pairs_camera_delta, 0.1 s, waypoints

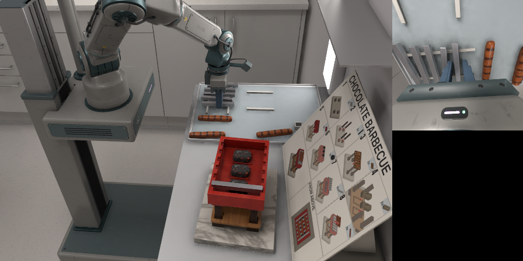R 78 -94 1262, 5 77 63, -12 64 -76, 22. Base. Camera 1637, -5 -77 -63

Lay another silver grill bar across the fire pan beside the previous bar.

position x=+0 y=+0 z=+0 grip=-22 | base forward=+0 left=+0 turn_left=+0.0
